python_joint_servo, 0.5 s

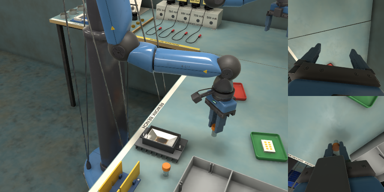R joints -18 3 89 0 -92 -40, 431 -102 80, -1 -1 -100, 85 -52 0, 23. L joints 42 23 83 1 -103 -148, 457 548 204, 4 2 -100, 96 -28 4, 94. Torso joints 831. Base. Camera 634 -848 712, -45 69 -57, 83 55 0
right.servo_j([-0.313, 0.044, 1.546, -0.003, -1.600, -0.705])
right.gripper.move(0.023)
left.servo_j([0.728, 0.400, 1.449, 0.012, -1.799, -2.579])
left.gripper.move(0.094)
torso.move(0.831)
base.move(0.000, 0.000, 0.000)

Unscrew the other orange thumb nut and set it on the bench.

right.servo_j([-0.366, 0.134, 1.325, -0.001, -1.458, -0.450])
right.gripper.move(0.000)
left.servo_j([0.728, 0.399, 1.451, 0.012, -1.800, -2.580])
